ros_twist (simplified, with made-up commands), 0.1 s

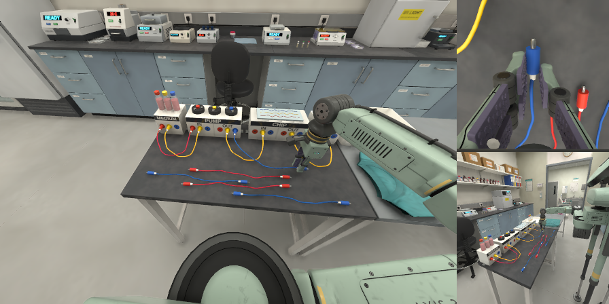R 614 -233 45, 0 0 -100, -100 2 0, 12. Base. Head 5 47. Camera 235 7 509, 68 6 -73, 9 -100 0

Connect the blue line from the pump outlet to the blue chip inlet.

twist: {linear: {x: 0.058, y: 0.049, z: 0.096}, angular: {x: 0.00, y: 0.00, z: 0.78}}
gripper: {position: 0.000}
cmd_vel: {linear: {x: 0.000, y: 0.000}, angular: {z: 0.00}}
head: {pan: 0.00, tilt: 0.00}
